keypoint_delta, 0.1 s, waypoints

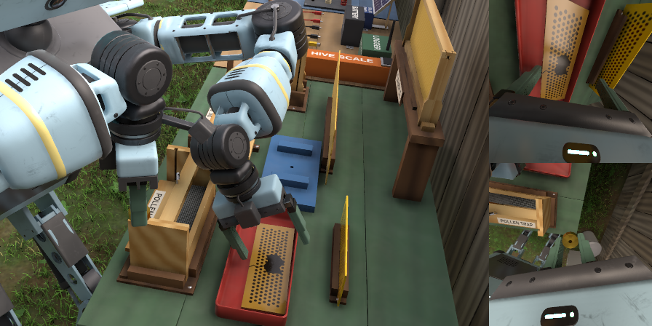R -109 480 572, 0 100 0, 21 0 -98, 28. L 97 641 690, 48 87 -7, 86 -49 -12, 105. Base. Camera 698, 4 57 82, 100 -8 0

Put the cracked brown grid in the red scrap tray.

R499499501507501472495500527 L487477500499500500499500499 B500500500
